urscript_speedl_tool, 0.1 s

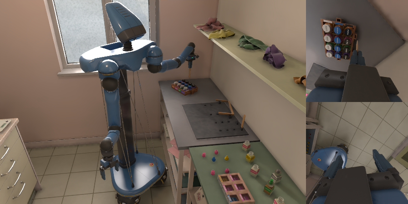R -299 1115 1021, 0 100 -7, -70 -5 -71, 94. L 376 865 2237, 1 100 1, 84 -1 54, 3. Base. Camera 1947, -1 50 87, 100 2 0

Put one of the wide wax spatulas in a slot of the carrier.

speedl(in_tool([0.000, 0.000, 0.000, 0.00, 0.00, 0.00]), a=5) # right
rq_move(0) # right
speedl(in_tool([0.033, 0.009, 0.080, 0.04, 0.00, 0.00]), a=5) # left
rq_move(255) # left
set_base([0.000, 0.000, 0.00])
